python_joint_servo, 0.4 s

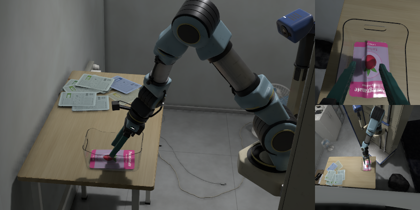R joints 36 35 -35 130 110 30 57, 413 -572 58, 37 -34 -87, -68 -74 0, 52. Torso joints 581. Camera 1169 464 965, -58 -64 -50, -75 66 4
arm.servo_j([0.624, 0.612, -0.619, 2.266, 1.912, 0.529, 1.001])
arm.gripper.move(0.052)
torso.move(0.581)

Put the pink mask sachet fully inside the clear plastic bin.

arm.servo_j([0.568, 0.366, -0.681, 2.269, 1.413, 0.435, 1.442])
